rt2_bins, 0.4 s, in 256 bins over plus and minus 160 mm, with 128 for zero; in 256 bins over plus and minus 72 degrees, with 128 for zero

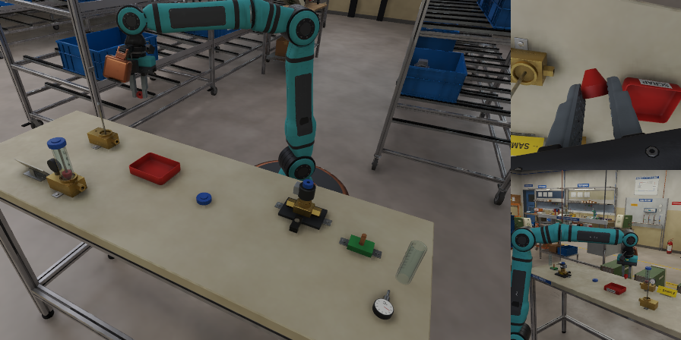R 357 -556 187, 13 2 -99, -10 100 0, 23. Base. Camera 1328 -41 620, -82 -10 -57, -15 99 5

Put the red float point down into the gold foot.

0 140 75 142 132 77 109 215 128 128 128
